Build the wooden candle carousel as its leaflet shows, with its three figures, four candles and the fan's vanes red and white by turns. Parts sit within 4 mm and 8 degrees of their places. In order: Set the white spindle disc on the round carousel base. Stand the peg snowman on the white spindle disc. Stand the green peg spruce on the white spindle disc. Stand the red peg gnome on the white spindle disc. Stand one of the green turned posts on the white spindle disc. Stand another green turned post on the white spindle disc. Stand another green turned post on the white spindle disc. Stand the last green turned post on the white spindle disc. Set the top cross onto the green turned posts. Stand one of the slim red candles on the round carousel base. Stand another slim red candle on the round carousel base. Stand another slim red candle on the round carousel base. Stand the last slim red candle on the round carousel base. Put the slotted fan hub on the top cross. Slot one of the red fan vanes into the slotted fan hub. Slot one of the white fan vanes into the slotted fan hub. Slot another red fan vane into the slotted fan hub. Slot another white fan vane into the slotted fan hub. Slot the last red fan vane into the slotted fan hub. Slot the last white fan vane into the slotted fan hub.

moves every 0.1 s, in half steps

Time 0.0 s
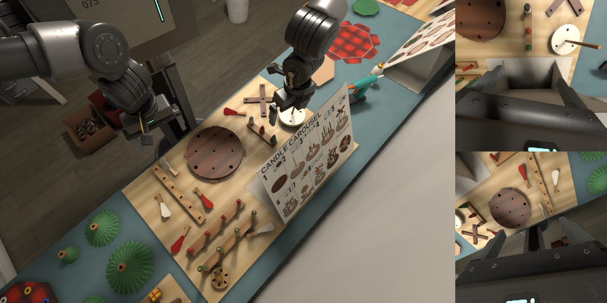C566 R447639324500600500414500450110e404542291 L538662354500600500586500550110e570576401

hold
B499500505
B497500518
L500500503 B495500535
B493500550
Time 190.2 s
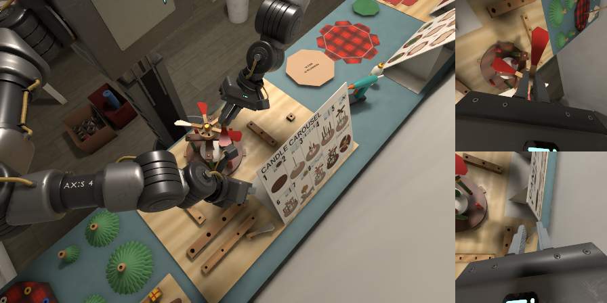C566 R504655292552583519582458461023e409579269 L487649341447578468418443499011e550576418

R516550448511534515500e530516507 L465506510495532475500
R514554452510534513500 L467506508494532476500
R512560455510534513500 L465506507495532478500
R512562458508536512500 L467506508495532478500
R511566462508536512500 L467506508497532476500
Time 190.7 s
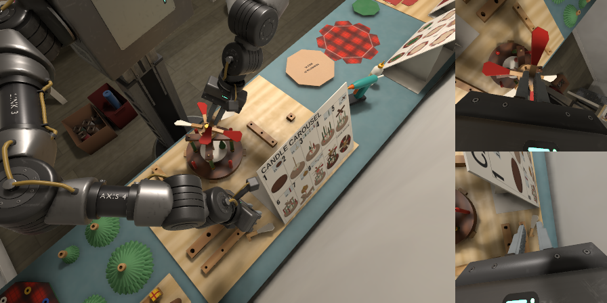C566 R508671279545588511568474432023e418586272 L478651343458588479411464528011e542568407

R510568467508536512500 L467506508495532475500e454458456
R512568468508536512500 L467504508494532476500e451462456
R512568473508536512500 L467504508494532476500
R517568480508536512500 L468504507495532478500
R520570488507534511500 L468506507495532478500
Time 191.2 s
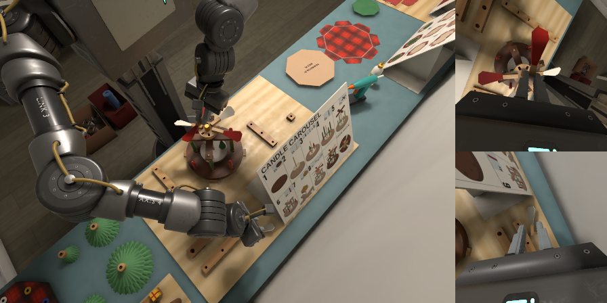C566 R512689272538592505546486412023e428598277 L469652345471595484417484554011e530560396

R524572494505532510500 L468506507495532478500
R520560498503524505500 L471512507494530476500
R514544502500514503500 L472522505495528478500
R510524501 L478528505497522485500
R506514502 L487528502
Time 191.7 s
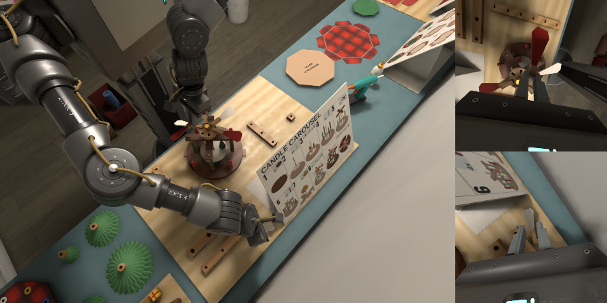C566 R515701272535594502533490406023e438608286 L463656346484598486430499572011e517556386

R504506498 L497520500
L503512500
R502500501 L502506501
hold
hold
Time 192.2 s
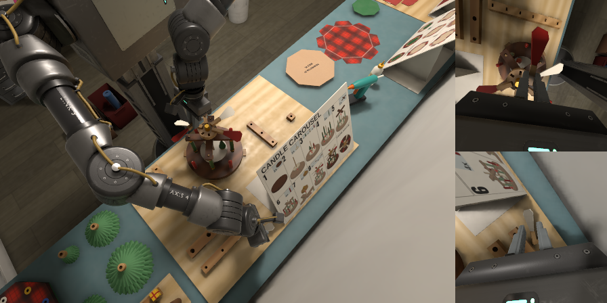C566 R516702272535594502533490406023e438608286 L463659346484598486431499573011e517559385

hold
hold
L500500500
hold
hold
hold
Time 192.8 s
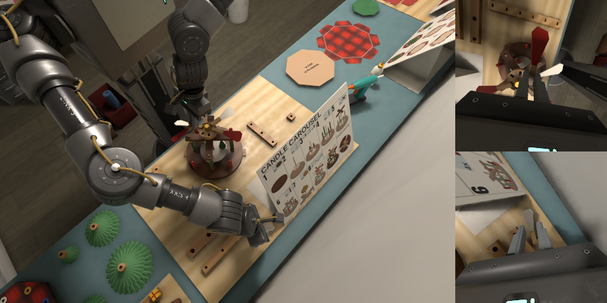C566 R516702272535594502533490406023e438608286 L462659346484598486431499572011e517559385

R506520500500498500500 L513504488
R513542500 L524510475
R519558503 L525520477
R521556502 L517526486498500499500
R517546501e544540563 L507522495
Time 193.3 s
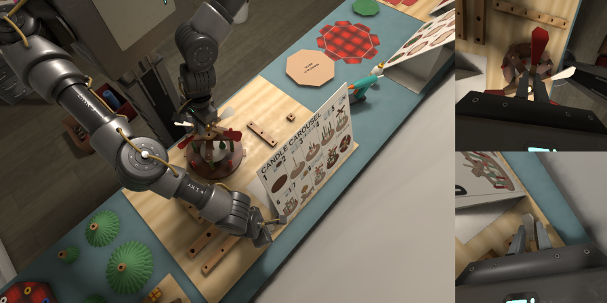C566 R519712272535594503534490406023e446616296 L467663342484598486431499572011e518562385

R510528501500500500477e533530551 L500514500
R506512500e517516530 L499510502
Re507506511 L499512502
L498514499
L500516497500498500500
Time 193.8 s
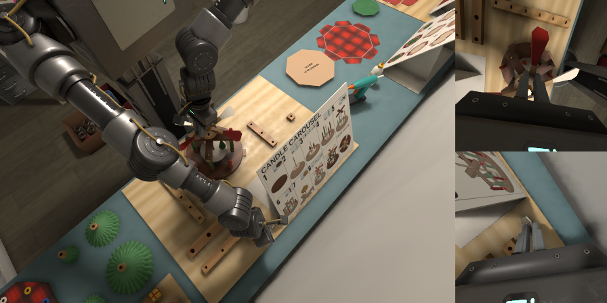C566 R521714272535594503534490406007e450620303 L466667342485598486431500572011e518565384

L503514497
L503512497500498500500
L501508498
hold
hold
hold
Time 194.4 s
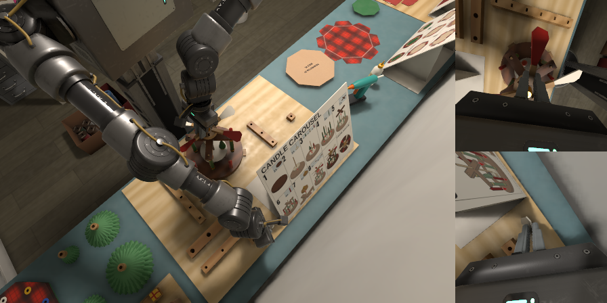C566 R521714272535594503534491406007e450619303 L466669342485598485430500572011e518566384

hold
hold
L503502497
hold
L503502497
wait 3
L501502498502500501510
L501502498502500501506
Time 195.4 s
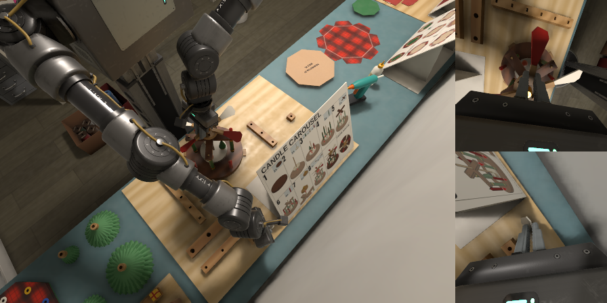C566 R521714272535594503534490406007e450619303 L467669342485598485430500572011e518567384

hold
hold
hold
hold
R497492500 L504484501500498500500
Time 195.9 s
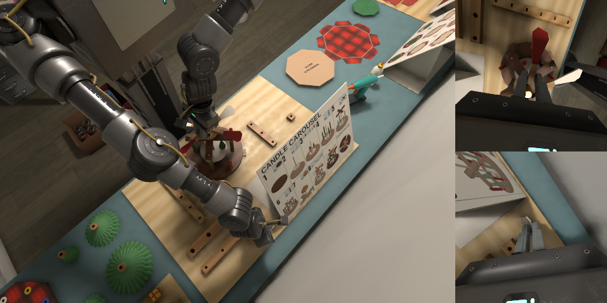C566 R521714272535594503534490406007e450619303 L467669342485598486430500572017e518567384

R494460500501502498500 L512452508500496503500e510456519
R489432501507510495500 L521438510502490510500e528454535
R479420509516520493500 L525452508504480517500
R471418512522526490500 L530472507506474524503
R470420514526526488500 L532480506508470525500
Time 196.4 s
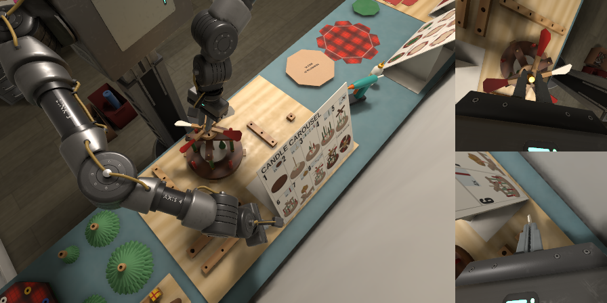C566 R516698273541591508520499402002e435609284 L473658344475596486421488560020e526561392

R470424511526526488500 L533482504509470526500
R470424511526528488500 L530482505508470528500
R470424511526528488500 L530482505506472526500
R469422515529528488500 L529482506508470525500
R469424518529526488500 L530482505508470525503
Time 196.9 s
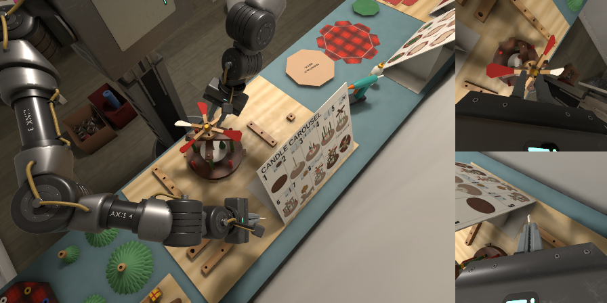C566 R509679277553583516497521402002e414605273 L480653345458589483413466536023e540566405

R469428521527526489500 L531482503506470526500
R469434524527526489500 L531482503506472526500
R470438532529526491500 L531482503506472526500
R469442539530524489500 L531482503506470526500
R468446547532522490500 L531482503508470525500
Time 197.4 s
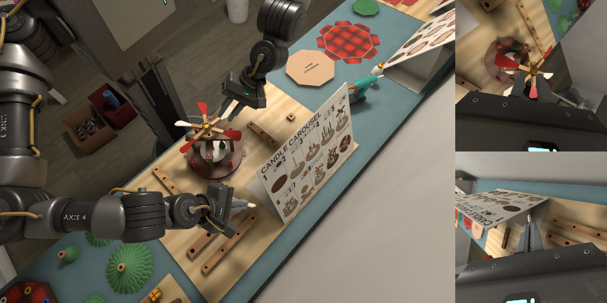C566 R501663284565573522478545413002e396605268 L488649346444579475418444511023e550573418

R470450551532522490500 L531480503508470525503
R472454558532522493500 L533480502506470526500
R475460563532520493500 L533482502506470526504
R478462566533518492500 L534482503508472525500
R484468568535518493500 L534480503508472525500
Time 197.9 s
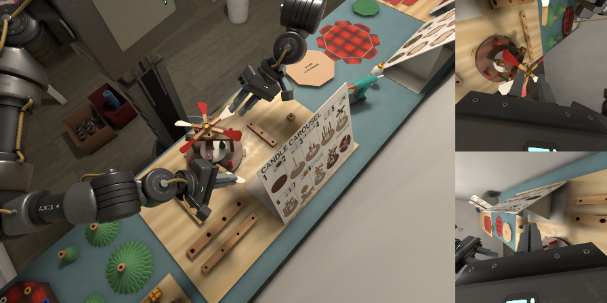C566 R494652300574561528468569435002e383607268 L497643346435567464432427487027e556581431

R490472568535518493500e478514505 L533480502506470526500
R501480569535518493500 L531482500506470526503
R513486574535516493500 L530484499506470526500
R523492575534514494500 L521492494506476521500
R532494574534514494500 L503502490504486514500e501516508
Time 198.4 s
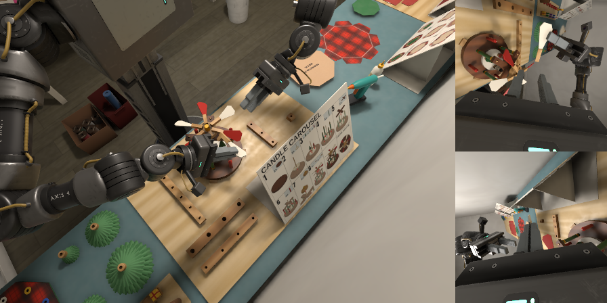C566 R497648318581548533464586464002e382614270 L504640346432555452454417469030e559588442

R533496560527512496500 L490510487
R531500537515506497500 L488508490
R524500518 L494504495
R515500507 L498502499500498500500
R507498504
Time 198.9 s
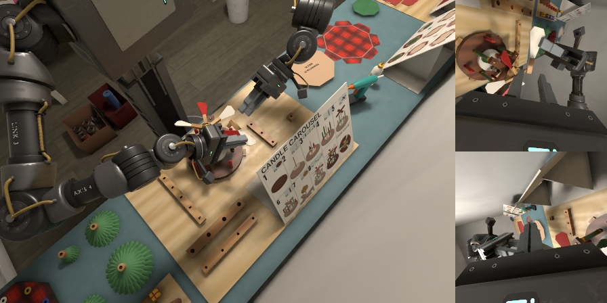C566 R503647325583544534464590474002e389620272 L502642344432555451456416468030e558589441

hold
hold
hold
hold
hold
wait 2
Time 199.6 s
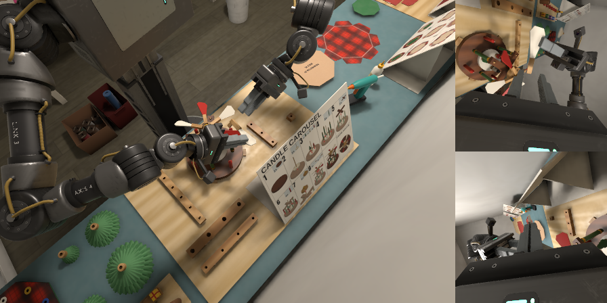C566 R503647325583544534464590474002e390620272 L502642344432555451456416468030e558590441

L499498502
L497498503
hold
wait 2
L489512491501498498500
L477524481504496498500
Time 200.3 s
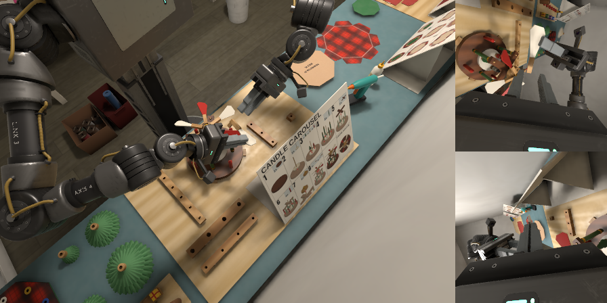C566 R503647325583544534464590474002e390620272 L501642344433555451456416467030e558590440

L470530477
L470526477
L476520482
L482514487
L490508494
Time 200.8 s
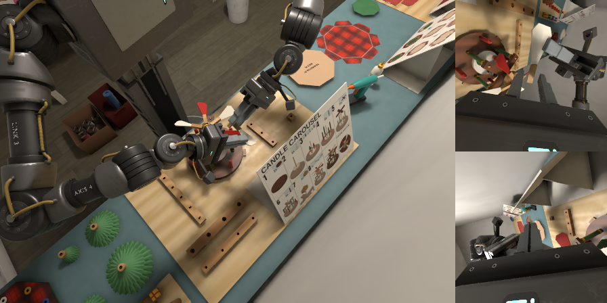C566 R503647325583544534464590474002e390620272 L495648339433556451456417465030e556594434

hold
hold
L500500500500500500470
hold
hold
hold
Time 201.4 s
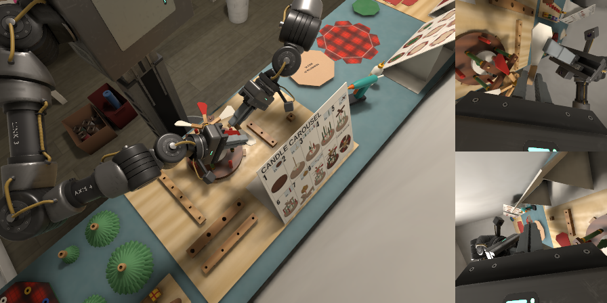C566 R503647325583544534464590474002e390620272 L494649338433556451456417465012e556595433

hold
hold
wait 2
R499500502500500500524
hold
hold
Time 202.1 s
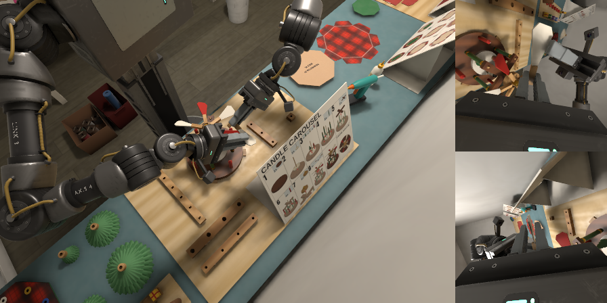C566 R503647325583544534464590474016e390620272 L494648338433556451456417465011e556595433

R500500500
hold
hold
R487492494
R460480485
R442476472495498506500
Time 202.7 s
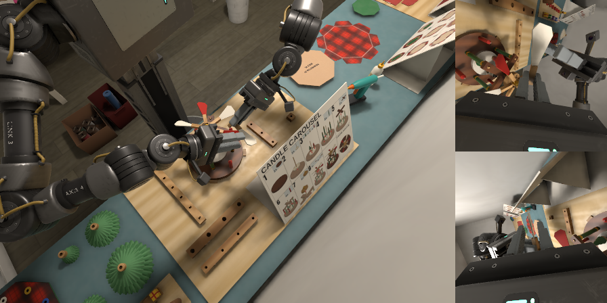C566 R500646324583544534464589474026e386619272 L494649338433556451456417465011e556595433

R442484466487494518500
R450496466482492527500 L492500501502502494500
R460504466481490531500e508432481 L486504501508508481500
R464508465481490531500e517436486 L479508503513512472500
R463508463480490533500 L472510502514514468500
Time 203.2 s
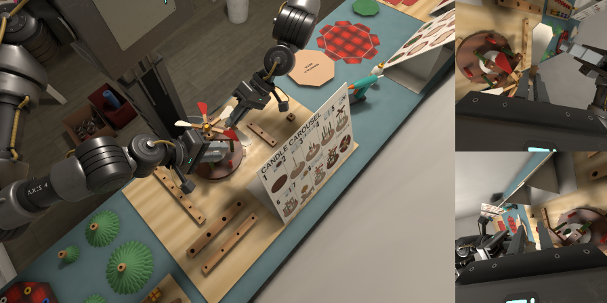C566 R487645315568566532447574458026e383604267 L491650339439567458444426464011e554589427

R457508464480490533500 L470510501516514466500
R459506465480488533500 L472510502516514466500
R460506466480488533500 L473510504517514467500
R462506465480490533500 L475512505517514467500
R462506465478490532500e538448498 L476510503516514466500
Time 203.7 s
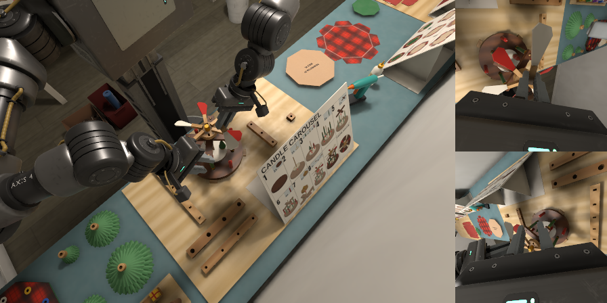C566 R478646307547585525436552443026e390592266 L485652339455585474423448463011e545575410

R460504464478490532500e538440501 L475508502516512466500e436440427
R459502465480490533500e539436504 L475508502516512466500e429444426
R459502465480490533500e539436507 L476506503516514466500
R460502464478490532500e538440508 L476508503514514468500
R461502462478490532500e544444513 L476508503514514468500
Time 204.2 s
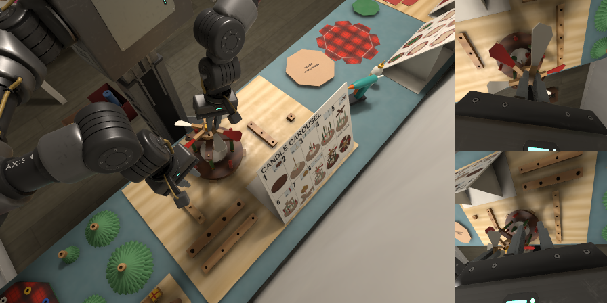C566 R466647296517598510431519430026e398577267 L478654340483598491407481469011e527563392

R456500460481490531500e529440512 L477514502516512469500
R445498451482492527500e511440512 L477522502515512470500
R451496456487494518500e498454509 L483528501511510478500
R473496477494496510500 L492526501
R492498494 L499522502
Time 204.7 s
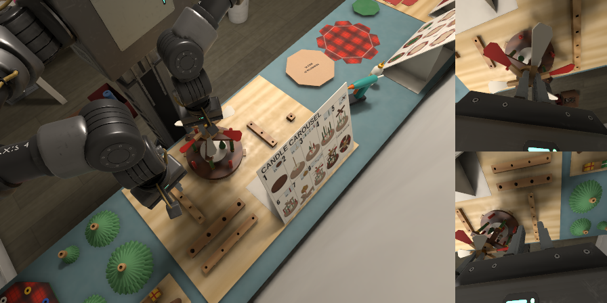C566 R456647287500600500434500425026e401565269 L473660340501600501403501476011e510561380

L504514501
L504506501
L500502500
hold
hold
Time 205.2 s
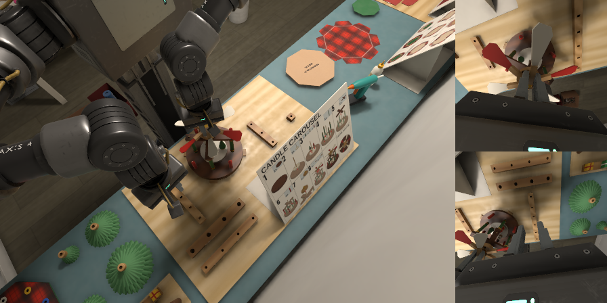C566 R456647287500600500434500425026e401565269 L474662340500600501403500476011e510562380

hold
hold
hold
hold
L499508502
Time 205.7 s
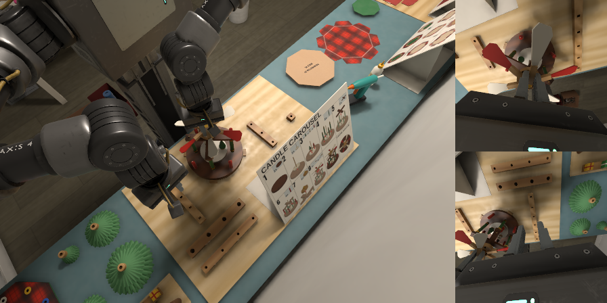C566 R457647287500600500434500425026e401565269 L474662340500600501403500476011e510562380

L497516503
L500518503
L502514501
L502512501
L499512502
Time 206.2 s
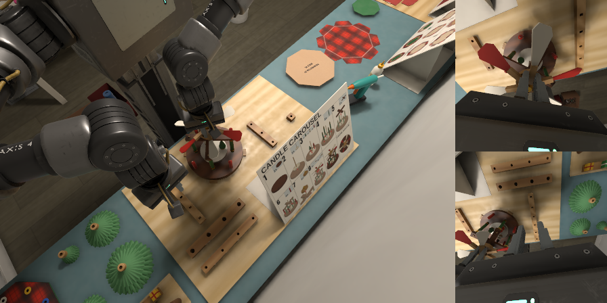C566 R457647287500600500434500425026e401565269 L474665340500600501403500476011e510565379

L499512502
L500514500
L500514500
L500512500
L500508500
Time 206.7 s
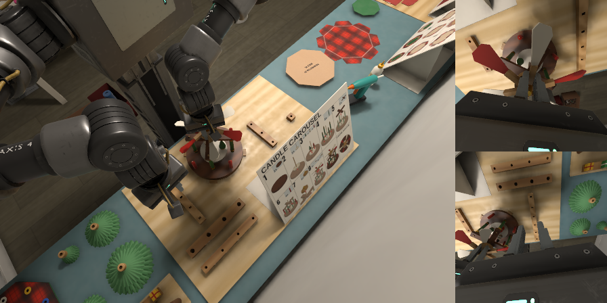C566 R457647287500600500434500425026e401565269 L474669340500600501403500476011e510568379

hold
hold
hold
L499500502500500500510
L499500502500500500506
hold
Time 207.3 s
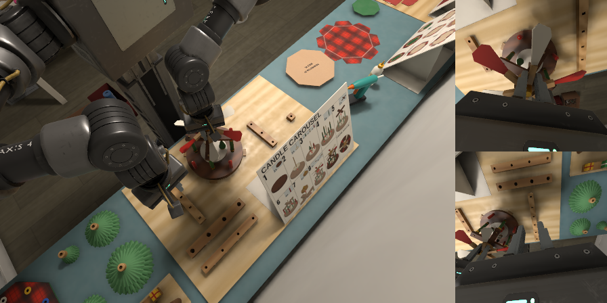C566 R456647287500600500434500425026e401565269 L474669340500600501403500476016e510568379

hold
hold
hold
L502482501
L505448504
L523432519
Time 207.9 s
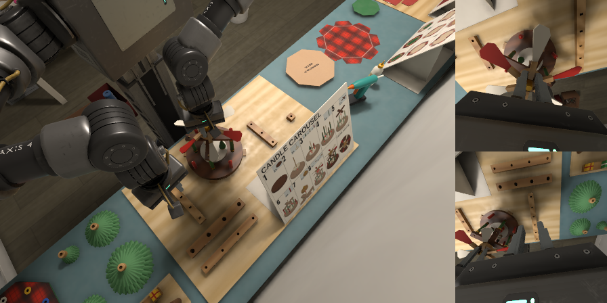C566 R457647287500600500434500425026e401565269 L475663341500600501403500476017e511565380

L552446547
L577466570
R503500503 L587478579
L589484581e576474577
L586492581e573480580
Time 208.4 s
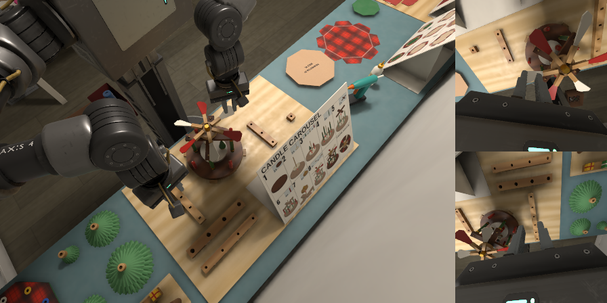C566 R457647287500600500434500425026e401565269 L494656358500600500403500476017e528556395

L585494580e569484585
L586498581e566488590
L587500579500500500500e562494594
L587500579
L587500579
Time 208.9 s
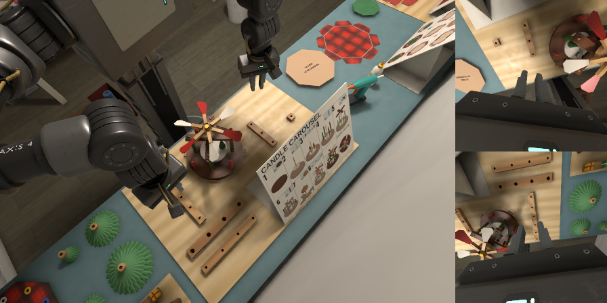C566 R457647287500600500434500425026e401565269 L516655379500600500403500476017e545554419

L586500581
L586498581
L586494578e530496607
L568494563e517494582
L535496533
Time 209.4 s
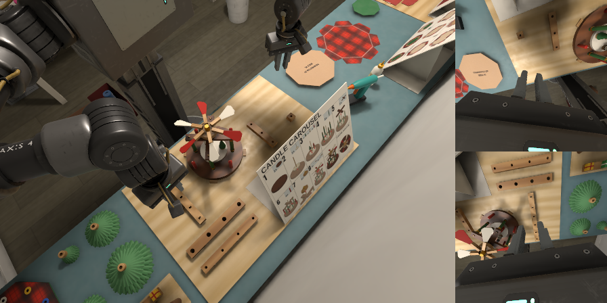C566 R457647288500600500434500425026e401565269 L536654397500600500403500476017e554554445

hold
hold
L497500497
hold
hold
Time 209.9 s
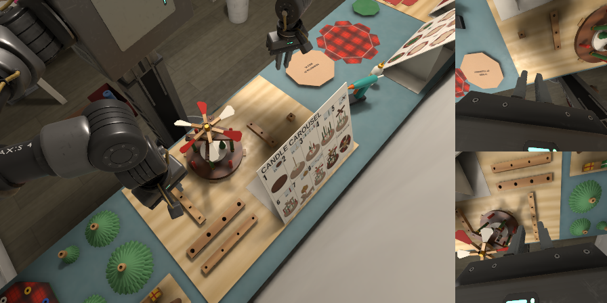C566 R456647287500600500434500425026e401565269 L536654397500600500403500476017e554554446

hold
hold
hold
hold
hold
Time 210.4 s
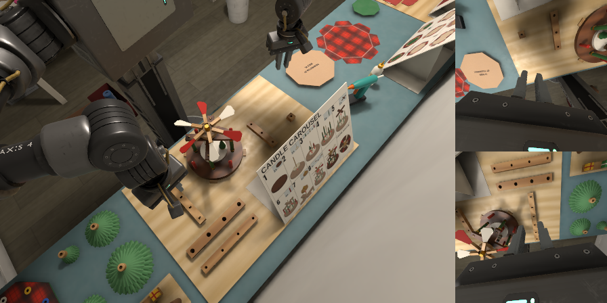C566 R456647287500600500434500425026e401565269 L536654397500600500403500476017e554554446

hold
hold
hold
hold
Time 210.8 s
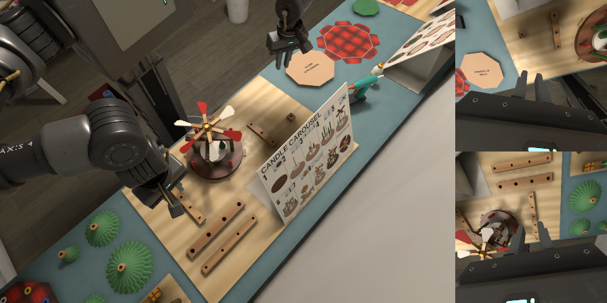C566 R457647287500600500434500425026e401565269 L536654397500600500403500476017e554554446

hold
hold
hold
L500500500
done
